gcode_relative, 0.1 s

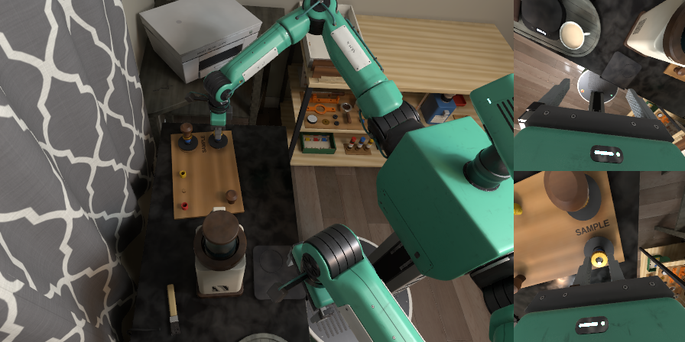R 490 -552 73, 0 -1 -100, -31 -95 1, 31. L 496 71 290, 0 0 -100, 0 -100 0, 110. Camera 717 192 1000, -27 -49 -83, -93 35 10

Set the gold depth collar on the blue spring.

T1 G91 G1 X-0.2 Y0.7 Z-0.6 A0.0 B0.0 C0.0 S23.5
